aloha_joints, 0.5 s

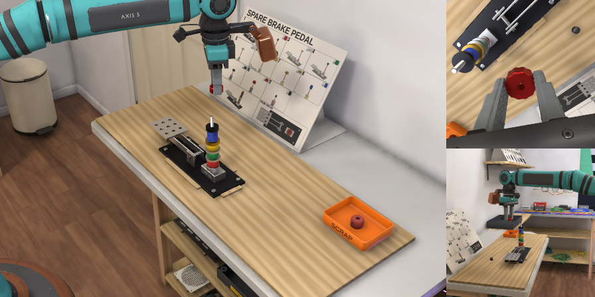R joints 40 9 79 0 91 10, 591 -442 232, 0 0 -100, 76 65 0, 31. Camera -416 -1116 887, 69 45 -57, 54 -84 -1
[0.695, 0.159, 1.386, 0.001, 1.590, 0.172, 0.28]

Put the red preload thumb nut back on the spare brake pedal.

[0.759, 0.131, 1.396, 0.004, 1.611, -1.069, 0.19]
